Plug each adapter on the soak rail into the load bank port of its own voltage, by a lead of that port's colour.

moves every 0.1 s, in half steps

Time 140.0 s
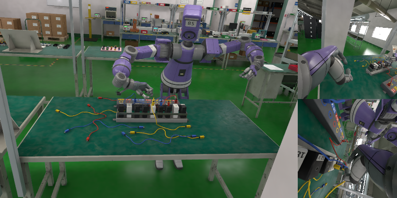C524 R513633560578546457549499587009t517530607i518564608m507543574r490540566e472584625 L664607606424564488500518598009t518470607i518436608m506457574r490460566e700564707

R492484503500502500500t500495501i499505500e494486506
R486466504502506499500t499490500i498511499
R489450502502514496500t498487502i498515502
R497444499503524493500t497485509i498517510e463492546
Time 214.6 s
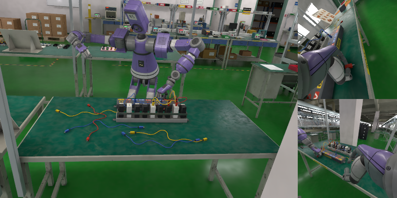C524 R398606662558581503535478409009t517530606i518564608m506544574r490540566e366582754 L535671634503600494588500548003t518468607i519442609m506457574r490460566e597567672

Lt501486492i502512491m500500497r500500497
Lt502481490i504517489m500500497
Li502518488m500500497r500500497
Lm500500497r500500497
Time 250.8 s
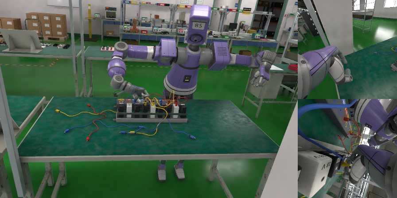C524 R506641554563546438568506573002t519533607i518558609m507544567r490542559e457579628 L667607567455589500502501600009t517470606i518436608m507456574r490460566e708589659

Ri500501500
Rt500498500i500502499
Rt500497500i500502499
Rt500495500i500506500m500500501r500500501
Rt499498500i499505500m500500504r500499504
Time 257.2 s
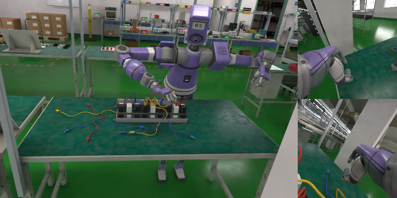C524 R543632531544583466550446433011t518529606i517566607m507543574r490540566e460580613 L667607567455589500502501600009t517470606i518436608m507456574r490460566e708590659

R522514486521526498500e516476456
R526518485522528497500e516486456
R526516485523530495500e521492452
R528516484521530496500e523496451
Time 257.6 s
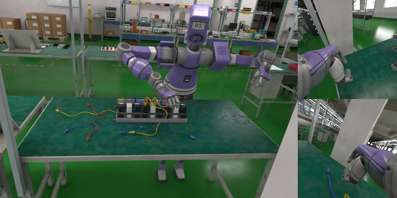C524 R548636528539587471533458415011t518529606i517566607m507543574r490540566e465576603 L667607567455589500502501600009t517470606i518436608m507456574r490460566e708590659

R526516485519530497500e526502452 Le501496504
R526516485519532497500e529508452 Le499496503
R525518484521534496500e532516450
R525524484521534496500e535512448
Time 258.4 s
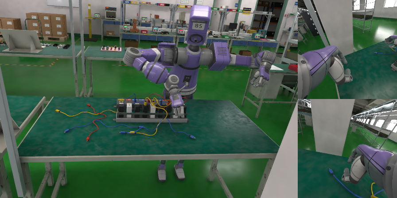C524 R559645522533592480484484403011t518529606i517566607m507543574r490540566e481579581 L667607567455589500502501600009t517470606i518436608m507456574r490460566e708590659

R526534485514534496500
R524538486514534496500
R524544486511534495500
R523550485508530495500e552524466
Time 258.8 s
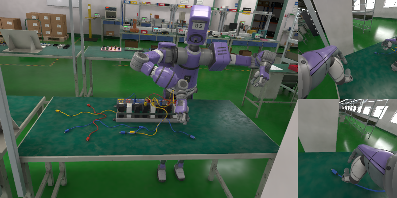C524 R564654518532593481458496409011t518529606i517566607m507543574r490540566e493583571 L667607567455589500502501600009t517470606i518436608m507456574r490460566e708590659

R520550487507522496500
R514548493505514497500
R509538496502508499500
R503522498
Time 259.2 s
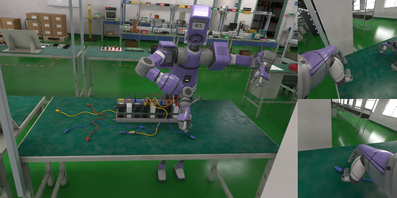C524 R568664516532593480447500415011t518529606i517566607m507543574r490540566e500589567 L667607567455589500502501600009t517470606i518436608m507456574r490460566e708590659

R502508499
hold
hold
hold
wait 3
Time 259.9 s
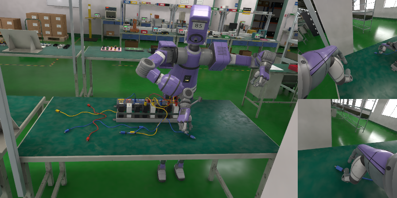C524 R568665516532593480447500415011t518529606i517566607m507543574r490540566e501590567 L667607567455589500502501600009t517470606i518436608m507456574r490460566e708590659

R503502498500504500500
R509508496500510500500
R519520492502514499500
R524528489502514499500e541516485
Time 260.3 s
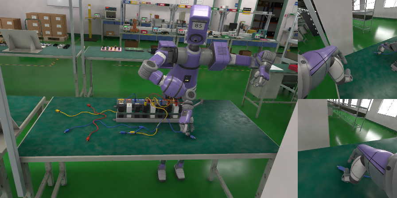C524 R571668515530593478441501419011t518529606i517566607m507543574r490540566e504592566 L667607567455589500502501600009t517470606i518436608m507456574r490460566e708590659

R519534490500510500500
R511530495
R504522499
R502510499
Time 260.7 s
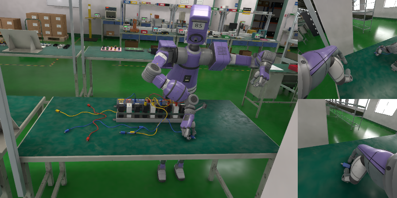C524 R573673514530593477438500421011t518529606i517566607m507543574r490540566e510596564 L667607567455589500502501600009t517470606i518436608m507456574r490460566e708590659

hold
hold
Rt499503500i500498500
Rt500505500i501496500
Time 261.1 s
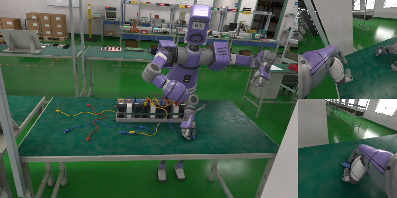C524 R573674514530593477438500421009t518530606i518565607m507543574r490540566e510596564 L667607567455589500502501600009t517470606i518436608m507456574r490460566e708590659

Ri501496500
Rt500503500i500495500
Ri500496500
Rt500501500i500496500
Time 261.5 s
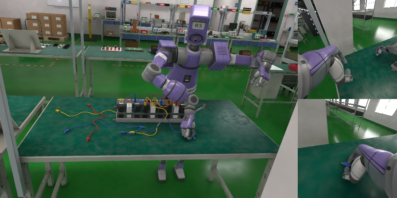C524 R573674514530593477438500421003t518534606i518560608m507543574r490540566e510596564 L667607567455589500502501600009t517470606i518436608m507456574r490460566e708590659

Rt500502500
Rt500501498i500497498m500500499
Rt501509495i502491495m500500497r500500498
Rt502515491i503485490r500500497
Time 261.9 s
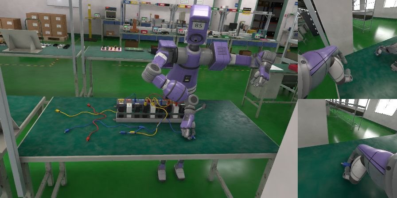C524 R573674514530593477438500421001t518535605i519558607m507543572r490540565e510596564 L667607567455589500502501600009t517470606i518436608m507456574r490460566e708590659

Rt502518490i504483489m500500497
Rt502516492i503484491m500500497r500500497
Rt501511495i501488494m500500497r500500497
Rt501507497i501492496m500500497
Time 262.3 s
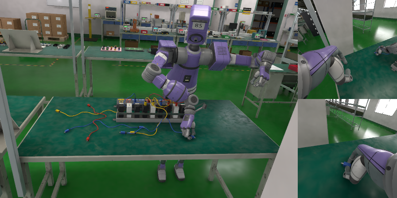C524 R573674514530593477438500421000t517536605i518557608m507544569r490541561e510596564 L667607567455589500502501600009t517470606i518436608m507456574r490460566e708590659

Rm500500497r500501497
Ri502492496m500500497
Rm500500497r500501497
hold
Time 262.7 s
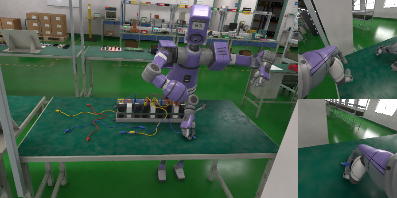C524 R573674514530593477438500421000t517535605i519557608m507544565r490542558e510596564 L667607567455589500502501600009t517470606i518436608m507456574r490460566e708590659

Rm500501498r500501498
hold
hold
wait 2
R503484501
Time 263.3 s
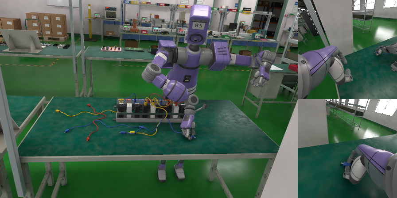C524 R573673514530593477438500421000t517535605i519557608m507545564r490543556e510596564 L667607567455589500502501600009t517470606i518436608m507456574r490460566e708590659

R506466501500498500500
R517448501498490501500e498468497
R533438500497482502500e506460494
R549442501498476504500e512462492
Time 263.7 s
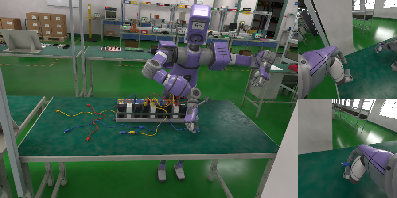C524 R578661514531593479446498416000t517535605i519557608m507545564r490543556e510590563 L667607567455589500502501600009t517470606i518436608m507456574r490460566e708590659

R558446500498470504500e521466491
R563456502498468504500e523472492
R568462501498468504500e526476492
R568466501497466502500e531480492
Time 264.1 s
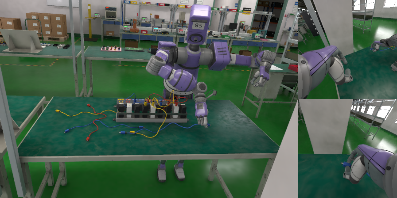C524 R593652514532593485468495405000t517535605i519557608m507545564r490543556e515583561 L667607567455589500502501600009t517470606i518436608m507456574r490460566e708590659

R570470502498466501500e533480492
R572474503501466502500
R570474502501468502500
R570478502501468502500
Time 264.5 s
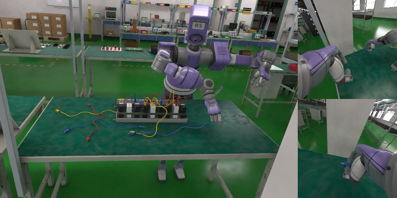C524 R608646515533594493493495400000t517535605i519557608m507545564r490543556e523580560 L667607567455589500502501600009t517470606i518436608m507456574r490460566e708590659

R574478504502466499500e544486495
R574482504503468498500
R574482504503468498500t502509496i501490494m500501499r500501499
R573484505503468498500t502510495i501489493
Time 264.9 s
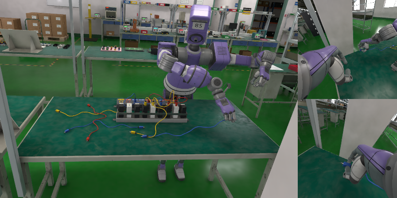C524 R625642516534594504519498402001t518535605i519557608m507545563r490543556e532578559 L667607567455589500502501600009t517470606i518436608m507456574r490460566e708590659

R568484505505472497500t502511495i502488493e546494501
R558486505505476497500t502512494
R544490502502482496500
R530496502501488497500
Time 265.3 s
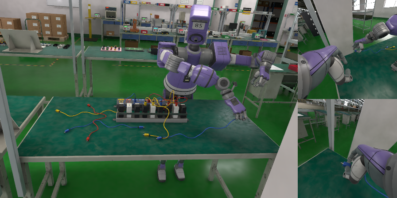C524 R637640518535593513535500406001t518536605i520557608m507546563r490543555e541578559 L667607567455589500502501600009t517470606i518436608m507456574r490460566e708590659

R518498502502492499500i502488492
hold
hold
R500500500
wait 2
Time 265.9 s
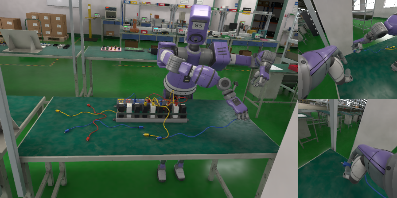C524 R639639518535593514537500407001t518535605i519557607m507546563r490543555e543579559 L667607567455589500502501600009t517470606i518436608m507456574r490460566e708590659

hold
hold
R515498505
R531494511
R550488518
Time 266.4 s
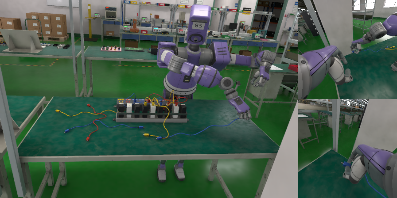C524 R643638519535593514537500407001t518535605i519557607m507546563r490543555e546579560 L667607567455589500502501600009t517470606i518436608m507456574r490460566e708590659

R562484521
R570484523e561518513
R574484525e563530516
R563486523t502513493i503487492e554528517
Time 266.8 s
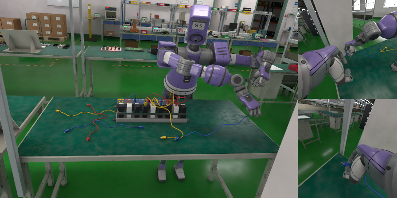C524 R658635525535593515537501407001t518535605i519557607m507546563r490543555e559582563 L667607567455589500502501600009t517470606i518436608m507456574r490460566e708590659

R550488518e544522516
R534490511
R522496507
hold
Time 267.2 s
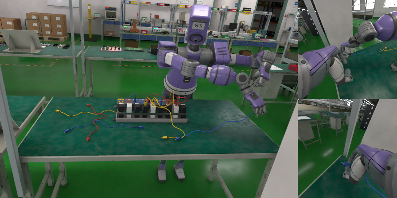C524 R665633527535593514537500407001t518535605i518557607m507546563r490543555e567585565 L667607567455589500502501600009t517470606i518436608m507456574r490460566e708590659

hold
hold
hold
hold
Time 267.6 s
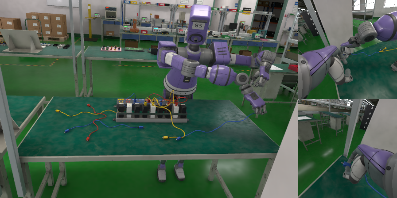C524 R665633527535593514537500407001t518535605i518557607m507546563r490543555e567585566 L667607567455589500502501600009t517470606i518436608m507456574r490460566e708590659

hold
R501498502
R503498505500498500500
R505496508
R507496510500496500500
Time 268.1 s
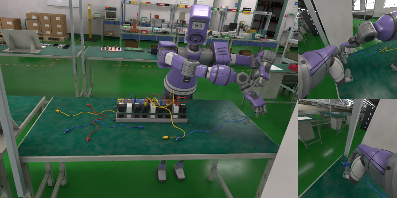C524 R666633528535593514538500407001t518535605i518557607m507546563r490543555e567585566 L667607567455589500502501600009t517470606i518436608m507456574r490460566e708590659

R508496509
R508496509500498500500
R505496508500498500500
R505498508500496500500
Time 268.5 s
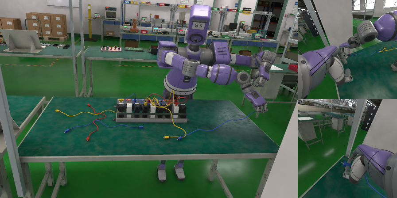C524 R667632530535593515540500408001t518535605i519557607m507546563r490543555e568584566 L667607567455589500502501600009t517470606i518436608m507456574r490460566e708590659

R505498508
R505496508500498500500
R505496508500498500500
R505496508500496500500
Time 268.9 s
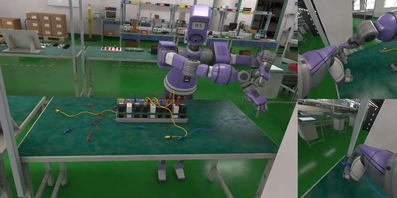C524 R669631532534593516542500409001t518535605i519557607m507546563r490543555e568584566 L667607567455589500502501600009t517470606i518436608m507456574r490460566e708590659

R507496507
R507496507500498500500
R507496510500498500500
R507496510500496500500
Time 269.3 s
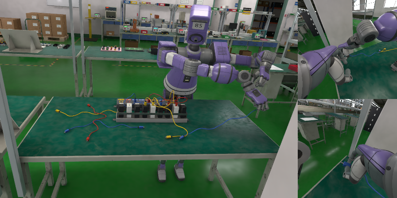C524 R670631534534593517543500410001t518535605i519557607m507546563r490543555e569584567 L667607567455589500502501600009t517470606i518436608m507456574r490460566e708590659

R505496508
R505496508500498500500
R508496509500498500500
R508496509500496500500
